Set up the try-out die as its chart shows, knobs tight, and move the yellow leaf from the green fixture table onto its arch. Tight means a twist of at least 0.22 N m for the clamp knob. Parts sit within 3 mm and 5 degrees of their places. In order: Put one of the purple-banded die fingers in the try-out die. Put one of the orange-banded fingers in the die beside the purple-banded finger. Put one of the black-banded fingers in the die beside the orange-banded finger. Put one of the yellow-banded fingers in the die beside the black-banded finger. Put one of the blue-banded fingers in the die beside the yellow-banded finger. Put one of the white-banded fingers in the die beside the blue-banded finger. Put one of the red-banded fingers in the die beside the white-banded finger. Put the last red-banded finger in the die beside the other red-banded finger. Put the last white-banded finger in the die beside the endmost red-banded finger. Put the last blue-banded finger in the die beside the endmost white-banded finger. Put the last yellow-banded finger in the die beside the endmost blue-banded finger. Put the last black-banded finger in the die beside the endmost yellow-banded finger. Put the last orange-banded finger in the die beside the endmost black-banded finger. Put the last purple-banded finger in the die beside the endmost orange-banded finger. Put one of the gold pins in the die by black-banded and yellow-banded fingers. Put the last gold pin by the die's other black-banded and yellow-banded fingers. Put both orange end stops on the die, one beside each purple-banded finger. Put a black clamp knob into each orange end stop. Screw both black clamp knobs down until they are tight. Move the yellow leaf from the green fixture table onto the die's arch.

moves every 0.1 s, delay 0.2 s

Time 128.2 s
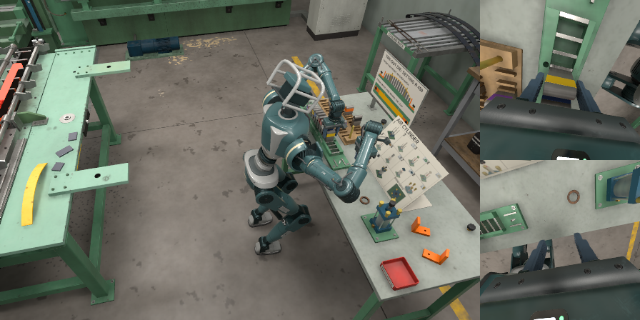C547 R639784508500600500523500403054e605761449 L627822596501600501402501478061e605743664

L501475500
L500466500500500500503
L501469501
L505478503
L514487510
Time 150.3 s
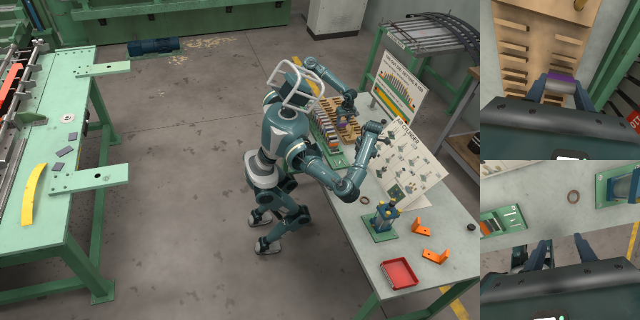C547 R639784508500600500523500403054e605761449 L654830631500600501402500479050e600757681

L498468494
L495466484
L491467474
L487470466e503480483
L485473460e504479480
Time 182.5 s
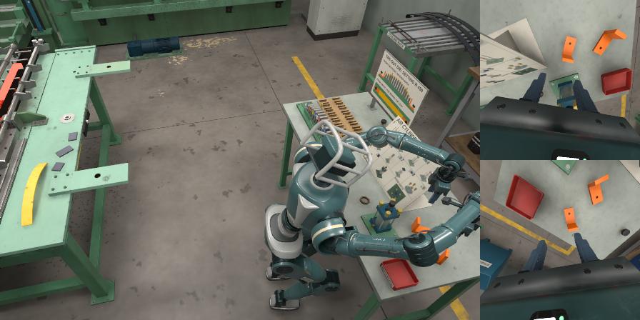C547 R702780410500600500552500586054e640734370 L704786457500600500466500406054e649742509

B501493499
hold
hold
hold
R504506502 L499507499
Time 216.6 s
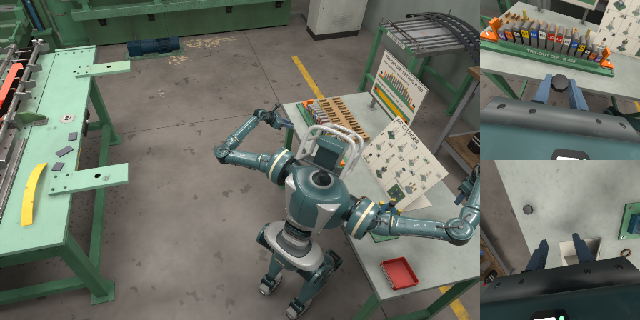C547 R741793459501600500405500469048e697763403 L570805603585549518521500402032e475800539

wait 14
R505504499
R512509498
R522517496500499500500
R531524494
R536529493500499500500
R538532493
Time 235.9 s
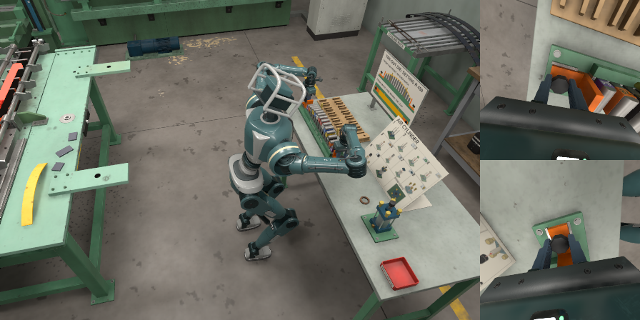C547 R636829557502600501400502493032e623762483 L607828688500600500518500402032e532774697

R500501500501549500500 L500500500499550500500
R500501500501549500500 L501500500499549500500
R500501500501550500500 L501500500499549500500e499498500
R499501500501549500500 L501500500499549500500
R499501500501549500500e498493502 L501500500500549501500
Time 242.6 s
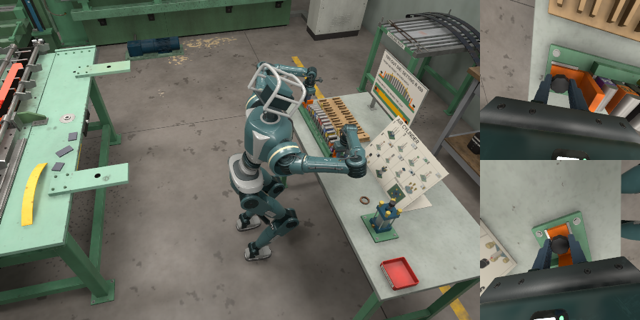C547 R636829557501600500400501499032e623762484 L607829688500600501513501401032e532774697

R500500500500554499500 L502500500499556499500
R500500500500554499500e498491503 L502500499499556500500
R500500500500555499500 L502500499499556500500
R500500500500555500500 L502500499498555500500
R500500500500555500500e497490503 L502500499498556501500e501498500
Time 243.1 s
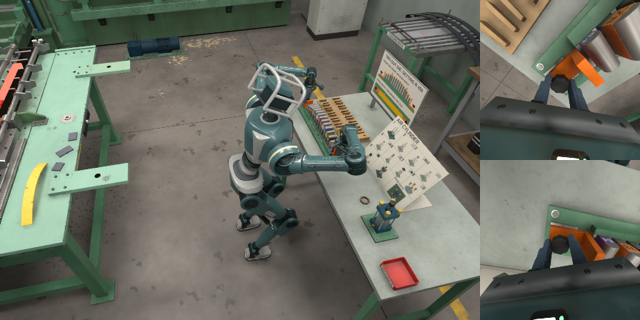C547 R636829557501600501447500585032e622758484 L607829689501600502422501437032e532774697

R500500500500554500500 L502500499499556501500
R500500500500555500500 L501500499499556501500
R500500500501555500500 L501500499499556501500
R500500500501554500500e496489503 L501500499500555501500
R500500500501553500500 L501500499500554501500
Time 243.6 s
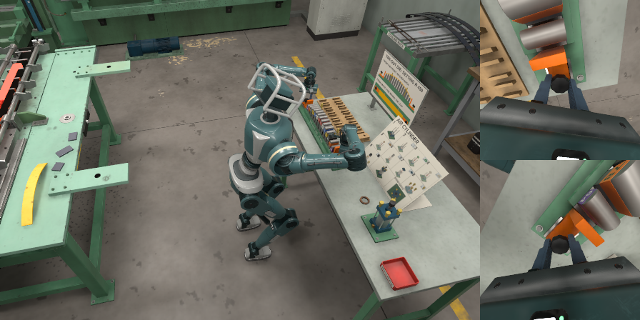C547 R636829557501600500545499589032e621754486 L607829689501600500406501534032e531775697

R500500500501537499500 L501500499500537501500
L501500499501516501500
hold
R500499500501500499500
L500500500500500500500
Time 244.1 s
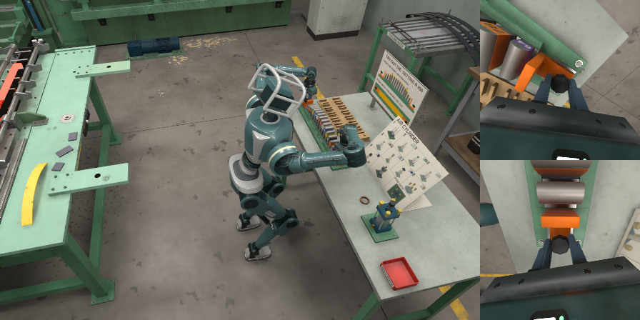C547 R636829557501600500589499545032e620750487 L607829689501600500445501583032e532775697

hold
hold
hold
R500499500500500499510 L500500500500500500510
hold
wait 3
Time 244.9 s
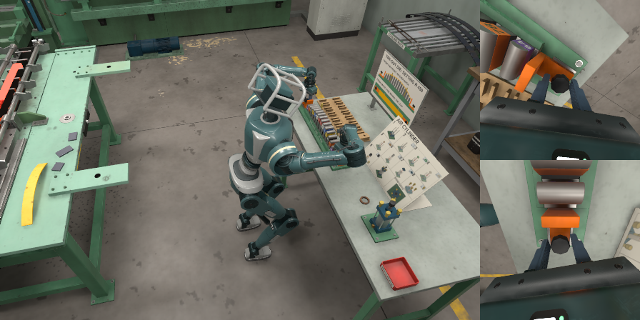C547 R635829557501600500589499545042e620750487 L607829689501600499445501583042e532776697

R500500500500485500500 L500500500501486500500
R500500500500463500500 L501500499501464501500
R500501500500450500500 L501500499500450500500
R500501500499446500500 L500500500500446500500
R500500500499445500500e503507498 L499500500500445500500e499498499
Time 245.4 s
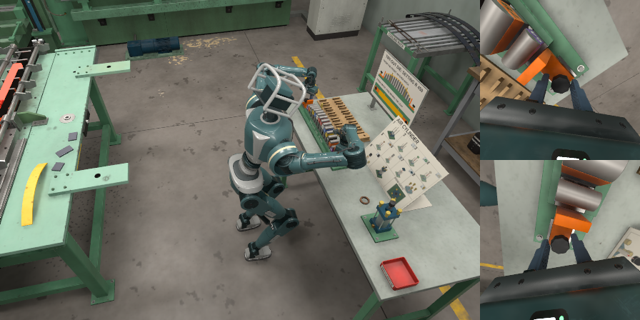C547 R636829557502600501568498573042e620751486 L607829688500600500420500560042e532776697

R500500500499445500500 L500500500500445500500
R501500500500446500500 L500500500500446500500
R500501500500446500500 L500500500501446500500
R500500500499446500500 L500500500501445500500
R500500500499445500500e501505499 L500500500500445500500e500497500
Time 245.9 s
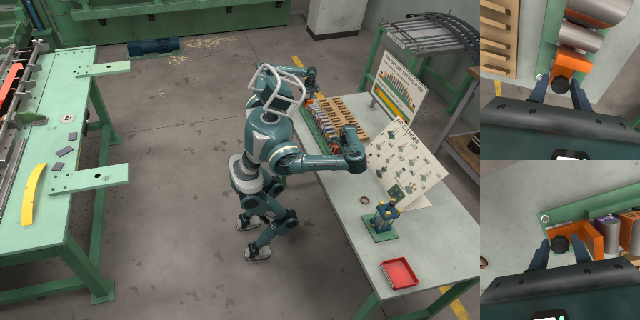C547 R636829557502600501473499596042e622757485 L607829688500600500407500462042e532775697

R500500500499445500500 L500500500500445499500
R500500500499446500500 L500500500501446499500
R500500500500446500500 L500500500501446500500
R500500500500445500500e501505498 L500500500500445500500
R500500500499445500500 L500500500500445500500
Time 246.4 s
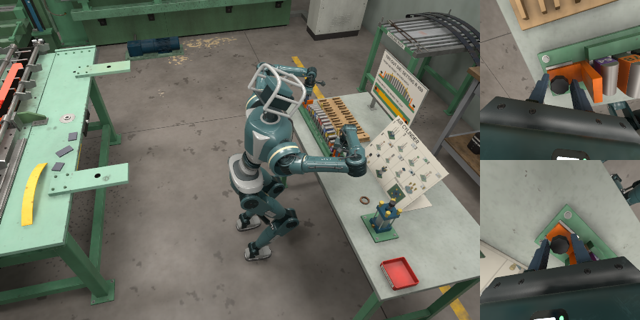C547 R636829557502600501404501527042e623761484 L607829688501600501484501401042e532775697

R500500500499445500500 L499500500500445500500e499498500
R500501500499446501500 L500500500500445500500
R500500500500445500500 L500500500501445500500
R500500500500446500500 L500501500501446500500
R500500500499446500500e500503500 L500500500500446500500e500496500
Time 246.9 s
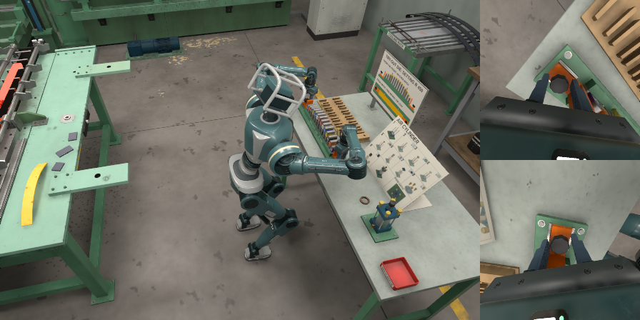C547 R636829557501600501427501432042e624764483 L607829688500600500577500436042e532775697

R500500500499446500500 L500500500500446500500
R500500500499445500500 L500499500500445500500
R500500500500459500500 L500500500500459500500
R500500500500481500500 L500500500500482500500
hold
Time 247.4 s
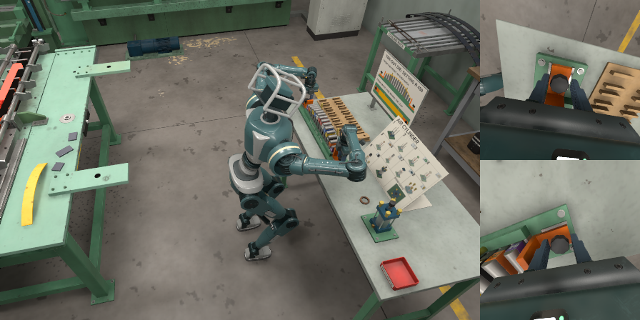C547 R636829557501600501518500402042e624767482 L607829688500600500595500530042e532774697

R500500500500500500460 L500500500500500500460
R500500500500501500460 L500500500500500500460
R500500500500501500463 L500500500500500500460
L501500500500500500466
hold
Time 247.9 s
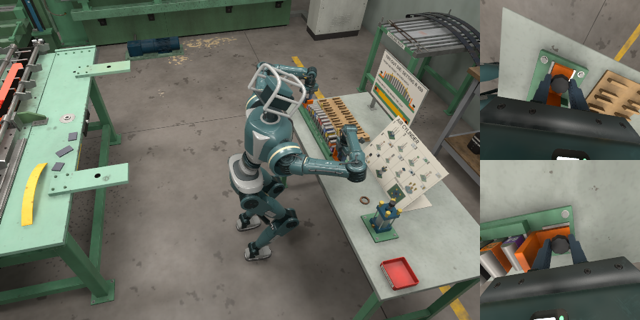C547 R636829557501600501527501404032e624768482 L607829688500600500593500537033e532774697

R500500500500514500500e500497502 L501500501500514500500
R500500500500536500500 L501500501500536500500
R500500500500550500500e499493501 L501500501500551500500
R500500500501554500500 L501500501500555500500
R500500500501555500500 L501500501500555500500
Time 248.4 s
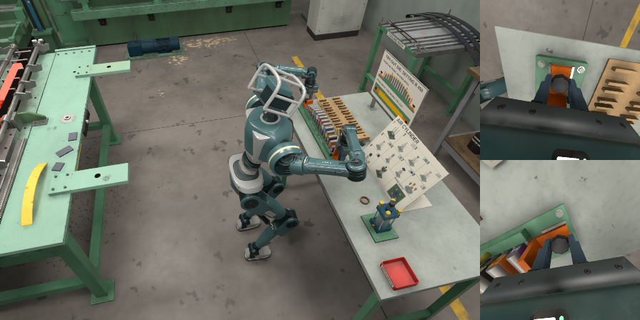C547 R636829557501600501492501400032e624767482 L607829688500600500600500504032e532774697

R500500500501554500500e498494500 L501500501500555500500
R500500500501554500500 L501500501499556500500e499499500
R500500500501555499500 L502500500499556500500
R500500500501555499500 L502500500500555500500
R500500500501554499500 L502500500500555499500
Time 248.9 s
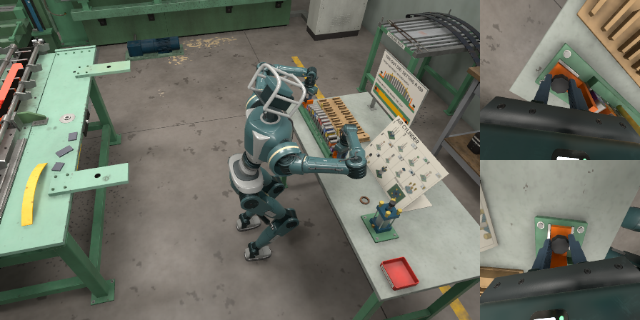C547 R636829557501600500411501455032e623763483 L607829688499600500555500416032e532775697

R500500500501555499500e497492500 L502500500499556499500e500498500
R500500500501555499500 L502500500499556500500
R500500500500554499500 L502500500499555500500
R500500500500554499500 L502500499499555500500
R500500500500555499500e498490503 L502500499498556500500
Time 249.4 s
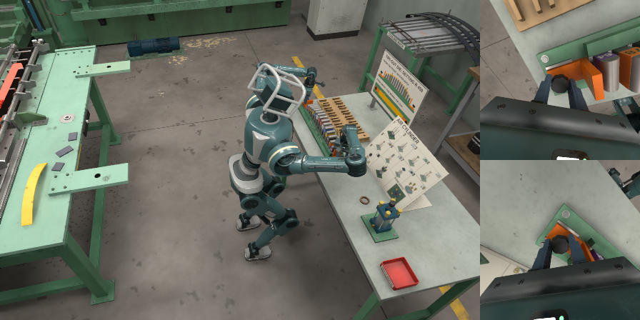C547 R636829557501600501415500553032e623760484 L607829689500600501457501409032e532775697

R500500500500555500500 L502500499498556500500
R500500500500555500500 L502500499498556500500
R500500500500555500500e497491503 L502500499499556501500
R500500500501555500500 L501500499499556501500e503497499
R500500500501555500500 L501500499499556501500
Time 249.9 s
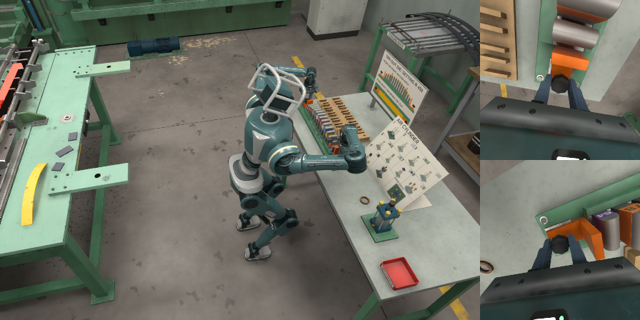C547 R636829557501600501502499600032e622757485 L607829689501600501401501489032e532776697

R500500500501554500500 L501500499500555501500
R500500500501554499500e497488504 L501500499500555501500
R500500500501540499500 L501500499500541501500
R500500500501518499500 L501500499500520501500
hold
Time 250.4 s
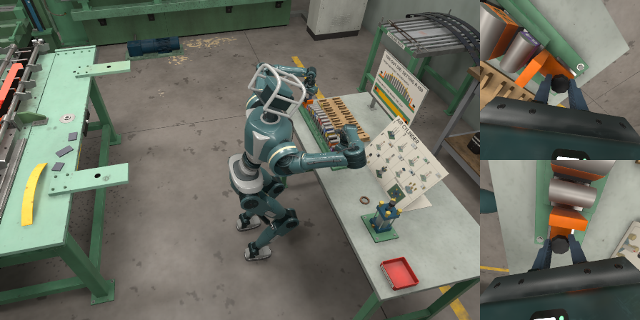C547 R636829557501600500585499553032e620752487 L607829689501600500437501578032e531776697

hold
L500500500500500500500
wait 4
R500500500500500499510 L500500500500500500510
hold
hold
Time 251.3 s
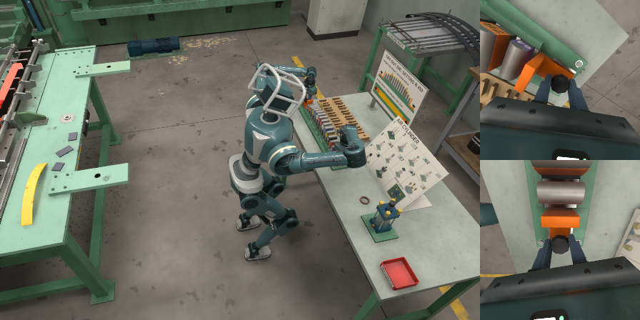C547 R636829557501600500589499545032e620751487 L607829689501600499445501583032e532775697

hold
R501500500500490500500 L500500500501490500500
R500500500500469500500 L500500500501469500500
R500500500500452500500 L501500499500452500500
R500500500500446500500 L501500499500446500500
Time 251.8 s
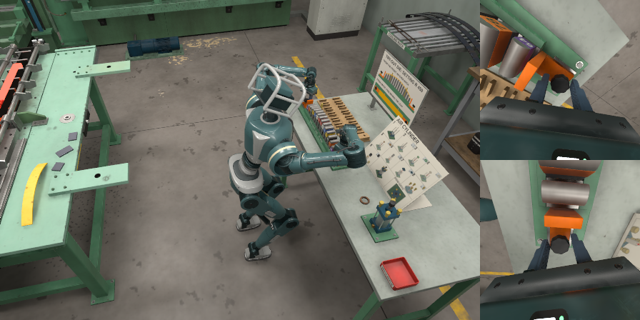C547 R636829557501600500583499556042e620751487 L607829689501600500435500576042e532775697

R500500500499445500500 L500500500500445500500
R500500500499446500500e502506499 L499500500500446500500e500497500
R500500500499446500500 L500500500500446500500
R500500500500445500500 L500500500500445500500
R500501500500446500500 L500501500500445500500
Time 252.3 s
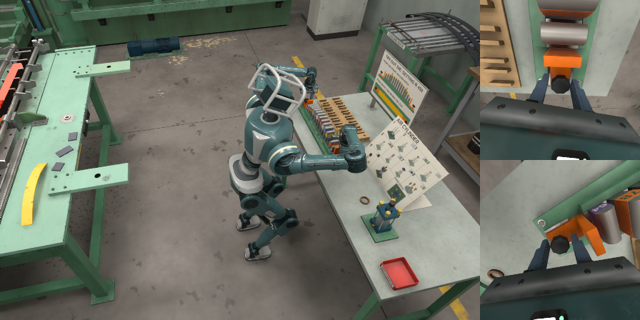C547 R636829557502600500497500600042e622756485 L607829688501600500401501486042e532775697

R500501500499446500500e502506499 L500500500501446500500
R500500500499445500500 L500500500501446500500
R500500500499445500500 L500500500500445500500e499498500
R500500500500445500500 L500500500500445499500
R500500500500446500500 L500500500501446500500
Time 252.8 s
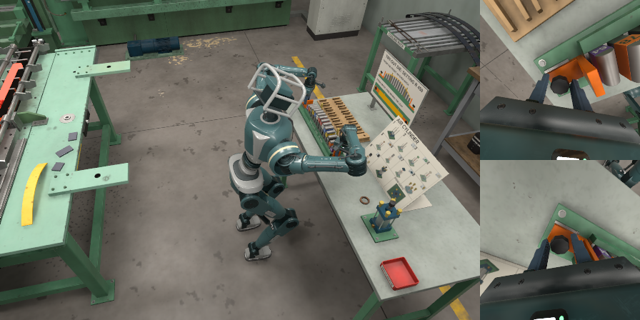C547 R636829557502600501413501549042e623760484 L607829688500600501461500408042e532775697

R500500500499446500500e501505499 L500500500500445500500
R500500500499446500500 L500500500500446500500e501496499
R500500501499445500500 L500500500500445500500
R500500500499445500500e501504499 L500499500501445500500
R500500500500445500500 L500500500501445500500
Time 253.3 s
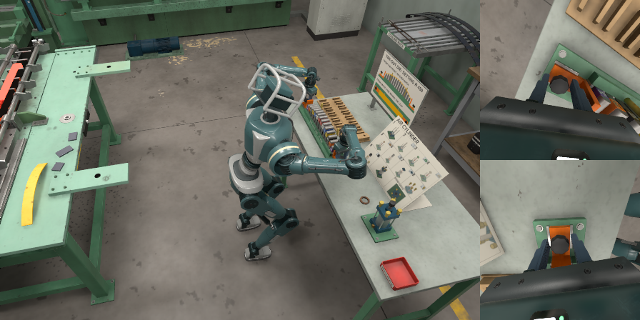C547 R636829557502600501413502451042e623764483 L607829688500600500558500419042e532775697

R500500500500446501500 L500500500500446500500
R500501500499446501500 L500500500500446500500
R500500500499445500500e501503501 L500500500501446500500
R500500500499456500500 L500500500501456500500
R500499500500478500500 L500500500500477500500
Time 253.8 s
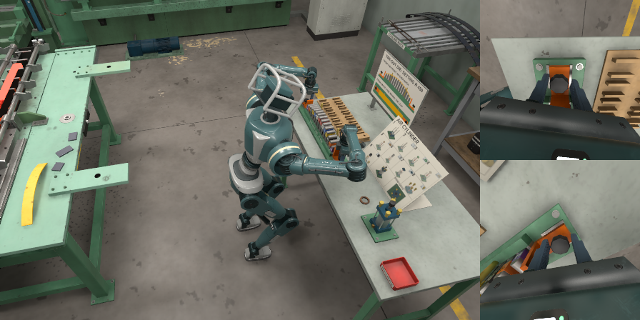C547 R636830557501600501496501400042e624767482 L607829688500600500600500508042e532774697

R500500500500494500500
hold
R500500500500500500460 L500500500500500500460
R500500500500500500460 L500500500500500500460
R500500500500500500463 L500500500500500500464
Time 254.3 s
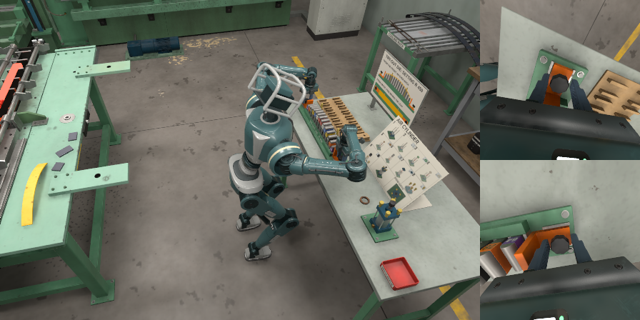C547 R636829557501600501527500404041e624768482 L607829688500600500593500537041e532774697

hold
R500500500500511500500 L501500501500511500500
R500500500501532500500 L501500501500532500500
R500500500501548500500e499494501 L501500501500548499500e499498499
R500500500501554500500 L501500501500554500500
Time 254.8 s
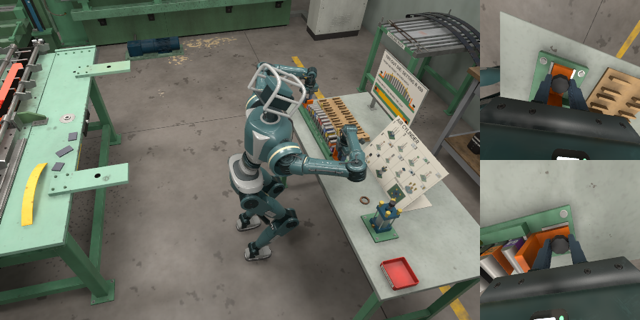C547 R636829557501600501514501401032e624767482 L607829688500600500597500526032e532774697

R500500500501555500500 L501500501500556500500
R500500500501554499500 L501500501499556500500
R500500500501555499500e498492500 L501500501499556500500
R500500500501555499500 L502500501500555500500
R500500500501554499500 L502500500500555499500
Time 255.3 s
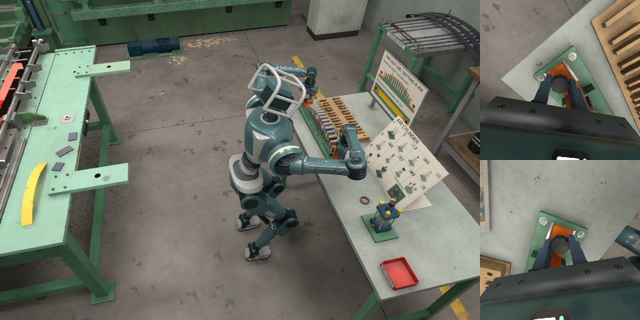C547 R636829557501600500424501435032e624765483 L607829688499600500573500432032e532775697

R500500500501554499500 L502500500499556499500e499499500
R500500500501555499500 L502500500499556499500
R500500500501555499500e497490501 L502500500499555500500
R500500500501554499500 L502500500499555500500
R500500500500554499500 L502500499499556500500
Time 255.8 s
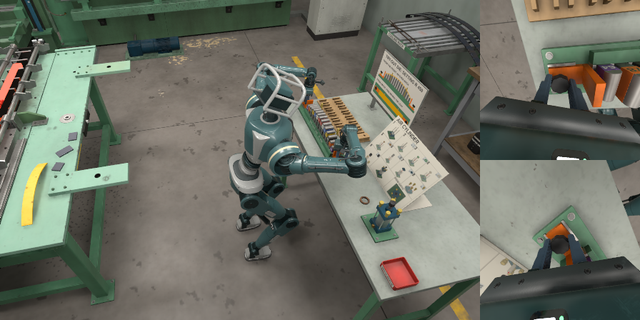C547 R636830557500600501405500531032e623762484 L607829689500600501481501402032e532775697

R500500500500555499500 L502500499498556500500e500499500
R500500500500555500500 L502500499498556500500
R500500500500555500500 L502500499498556501500
R500500500500555500500e497490503 L502500499499555501500
R500500500500555500500 L501500499499556501500
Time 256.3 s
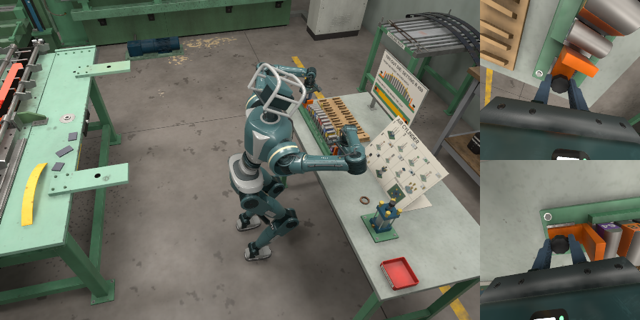C547 R636830557501600501477499597032e622758484 L607829689501600501406502466032e532775697

R500500500501555500500 L501500499499556501500e504496499
R500500500501555500500 L501500499500556501500
R500500500501554500500 L501500499500555501500
R500500500501544500500 L501500499500546501500
R500500500501523500500e498493501 L501500499500524501500
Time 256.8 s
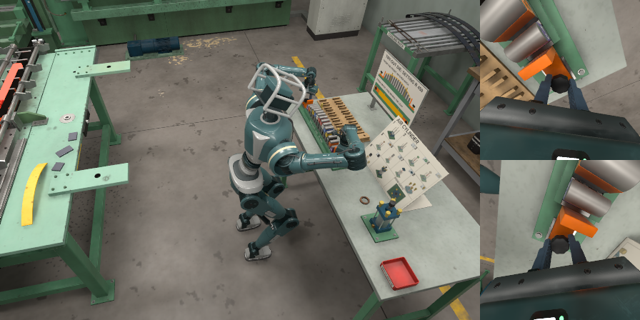C547 R636830557501600500572499570032e621753486 L607829689501600500422501563032e531775697

hold
hold
L501500499501501500500
hold
hold
L500500500500500500500
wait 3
R500500500500500499510 L500500500500500500510
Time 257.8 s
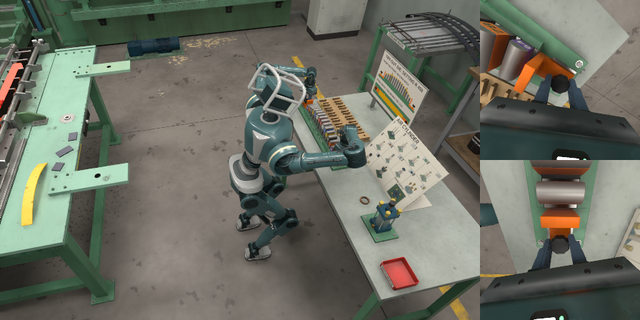C547 R636830557500600500589500545032e620751487 L607829689501600499445501583032e532775697

hold
hold
hold
R500500500501493500500 L500500500501494500500
R500500500500473500500 L500500500501474500500
R500500500499455500500 L501500499500454500500
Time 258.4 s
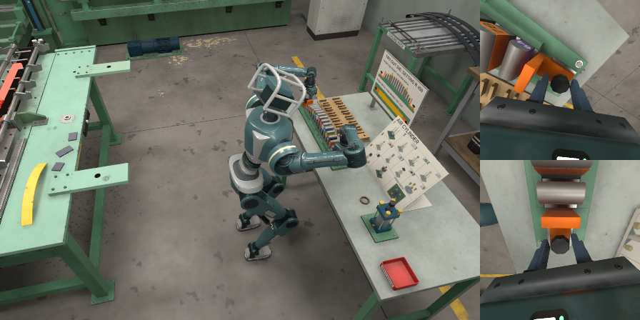C547 R636830557501600500589499545042e620751487 L607829689501600499445501583042e532775697

R501500500499447500500 L501500499500446500500
R500500500500445500500 L500500500500446500500
R500500500500445500500e502507497 L499500500500446500500e500497500
R500500500499445500500 L500500500500445500500
R500500500499446500500 L500500500500445500500
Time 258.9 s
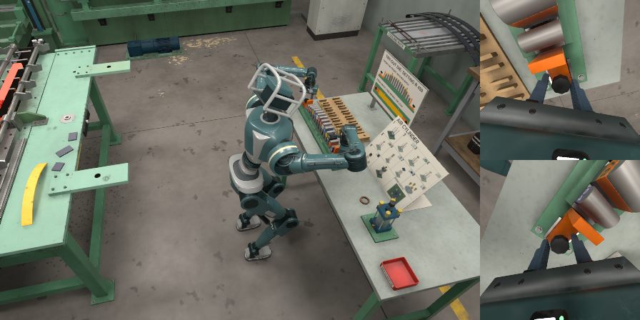C547 R636830557501600501532499595042e621755485 L607829688501600500402501521042e532776697

R500501500500446500500 L500501500500445500500
R500500500500445500500e501506498 L500500500501445500500
R500500500499446500500 L500500500501446500500e499498500
R500500500499446500500 L500500500500446500500
R500500500500445500500 L500500500500445500500
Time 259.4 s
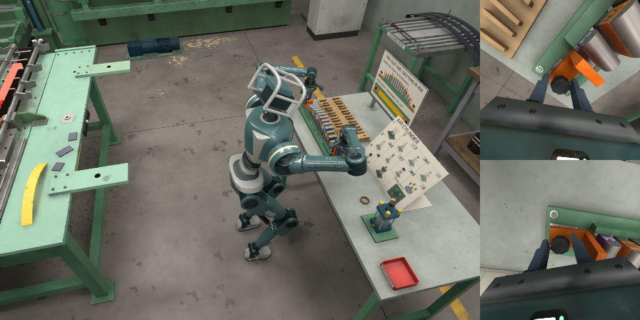C547 R636830557501600501435500576042e623759484 L607829688500600500432500427042e532775697

R500500500500445500500 L500500500501445500500
R500500500499446500500 L500500500501446500500e500496499
R500500500499446500500e501505501 L500500500500446499500
R500500500500446500500 L500499500500446499500
R500500500500445500500 L500500500500445500500
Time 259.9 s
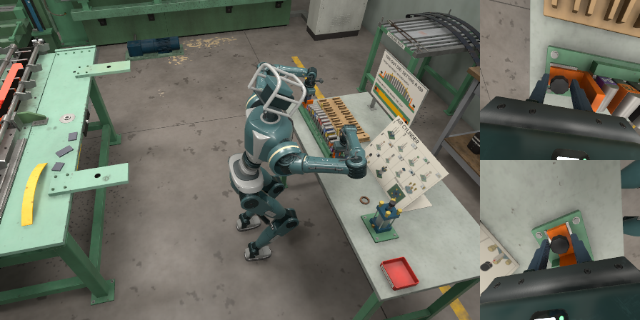C547 R636830557502600501401502484042e623763483 L607830688500600500527501404042e533774697

R500501500499445500500e501504500 L500500500500445500500
R500500500499446500500 L500500500501446500500
R500500500499446500500 L500500500501446500500
R500500500499445500500 L500500500500445500500
R500500500499452500500e501503501 L500500500500452500500
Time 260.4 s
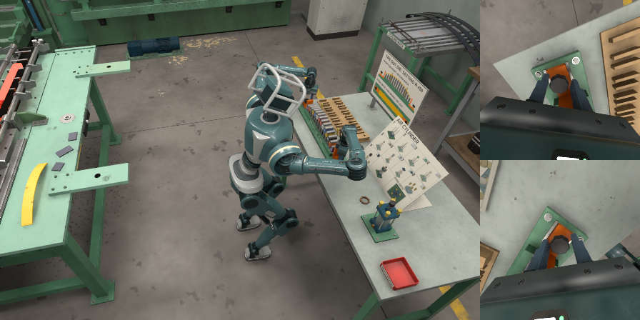C547 R636830557502600501462502407042e624766482 L607829688500600500596500473042e532774697

R500500500500473500500 L500500500500473500500
R500500501500492500500 L500500500500492500500
R500500500500499500500
R500500500500500500460 L500500500500500500460
R500500500500500500460 L500500500500500500460
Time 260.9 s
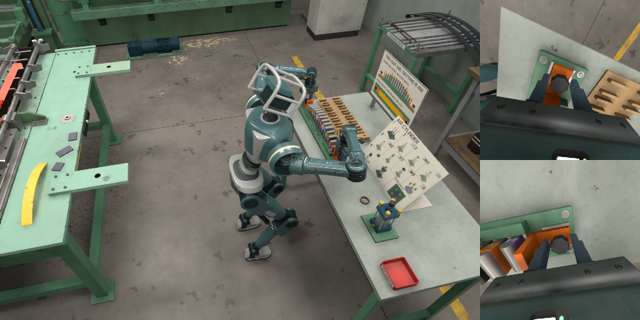C547 R636830557501600501526501404042e624767482 L607829688500600500593500537042e532774697

R500500500500500500462 L500500500500500500460
hold
R500500500500507500500 L501500501500507500500
R500500500500527500500 L501500501500527500500
R500500500500546500500e499494501 L501500501500546500500
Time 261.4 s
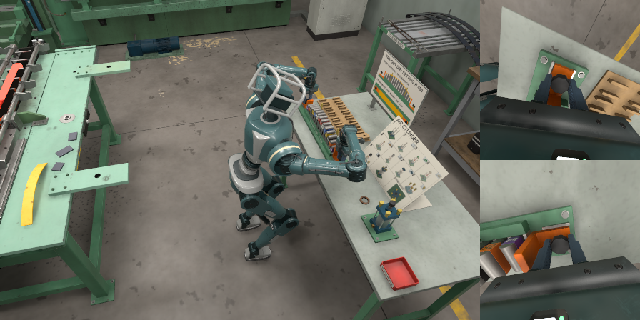C547 R636830557501600501527501404032e624767482 L607829688500600500593500537032e532774697

R500500500501553500500 L501500501500554500500
R500500500501554500500 L501500501499555500500e499499500
R500500500501555500500 L501500501499555500500
R500500500501555500500e498493499 L501500501500555500500
R500500500501555500500 L502500501500556500500
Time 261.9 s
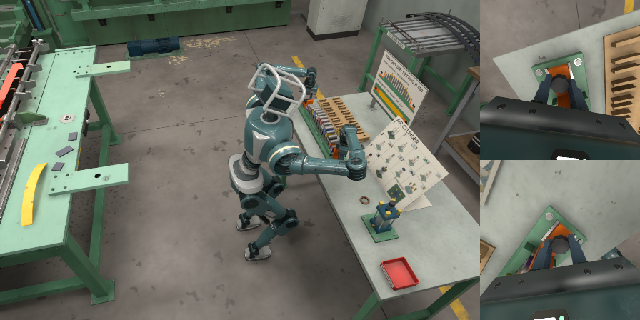C547 R636830557501600500451501413032e624765483 L607829688500600500592500461032e532775697

R500500500501554499500 L502500501500555500500
R500500500501555499500 L502500500500556500500e499499500
R500500500501555499500 L502500500500556499500
R500500500501555499500e497490500 L502500500499556500500
R500500500501554499500 L502500500499555500500
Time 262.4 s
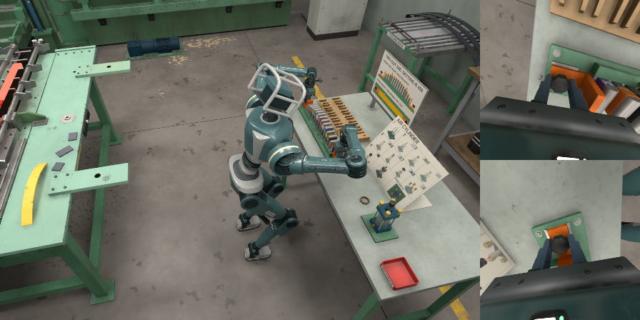C547 R636830557500600500400500497032e623763484 L607829688500600501515501401032e532775697

R500500500500554499500 L502500500499555500500
R500500500500554499500 L502500499499555500500e499499500
R500500500500555499500 L502500499499556500500
R500500500500555500500 L502500499499556501500
R500500500500555500500e498490504 L502500499499556501500
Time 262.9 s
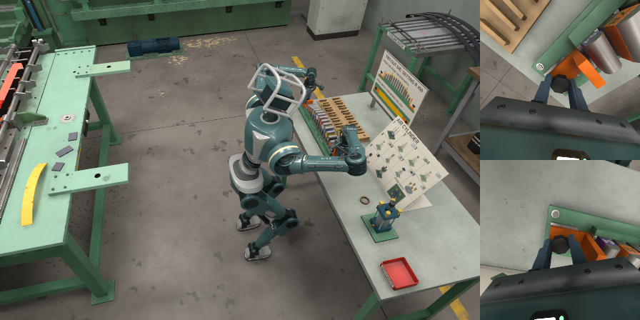C547 R636830557501600501446500584032e622759484 L607829689500600501423501436032e532775697

R500500500500554500500 L501500499499555501500
R500500500501554500500 L501500499499555501500
R500500500501555500500 L501500499499556502500e504496499
R500500500501555500500e496490504 L501500499499556502500
R500500500501548500500 L501500499500549501500
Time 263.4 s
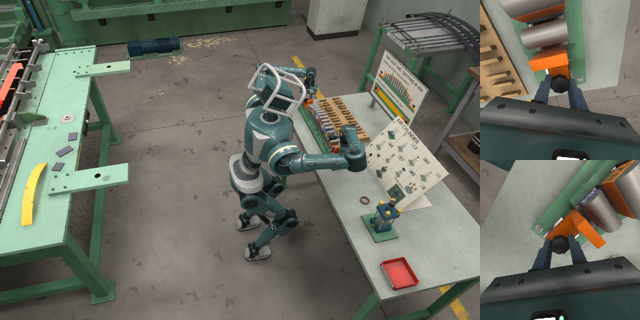C547 R636830557501600500543499590032e621755486 L607829689502600501405501532032e531776697

R500500500501527500500 L501500499500528501500
hold
hold
R500500500501500499510 L500500499501501500510
hold
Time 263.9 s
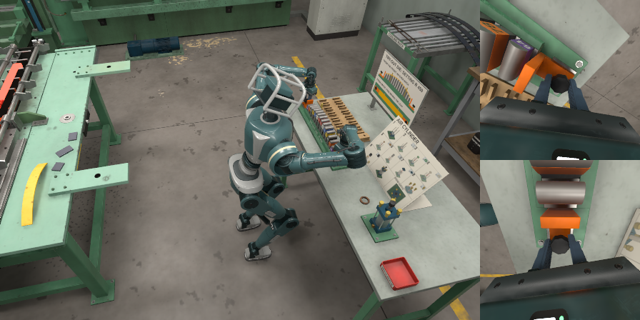C547 R636830557501600500589499545032e620751487 L607829689501600499445501583032e532775697

hold
R500500500500500500500
R500500500500499500500 L500500500500499500500
R500500500500484500500 L500500500500483500500
R500500500499462500500 L500500500500462500500
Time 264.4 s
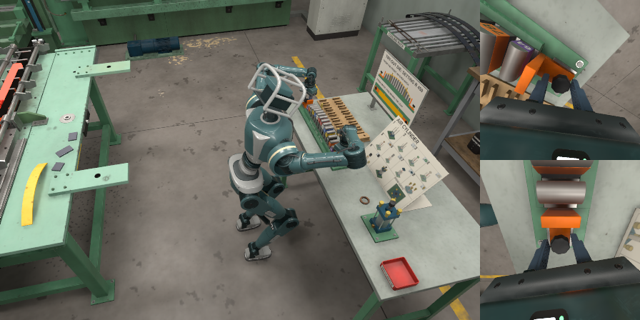C547 R636830557501600501589498545042e620751487 L607829688501600500445500584042e532775697

R501500500499449500500 L500500500500449500500
R501500500500446500500 L500500500500446500500
R500500500500445500500e502506497 L500500500500446500500
R499500500499445500500 L500500500500445500500
R500500501499446500500 L500500500500445500500
